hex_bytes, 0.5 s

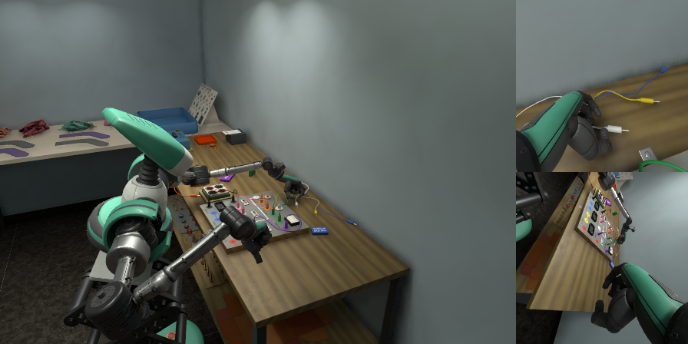R 11 663 883, 43 90 2, -5 0 100, 13, tips 18 27 106, 17 67 108, 6 43 74, -10 40 67, -21 39 60. L 188 844 1564, 21 89 -41, -89 0 -46, 12, tips 17 -28 107, 17 -67 108, 6 -43 74, -10 -40 66, -21 -39 59. Base. Camera 1667, 0 41 91, 100 0 0

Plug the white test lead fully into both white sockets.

800800800800800800DB780080080080080080080080080080080080080080080083D82E8227188189BDDE3800800800800800800800800800800800800800800800800800800
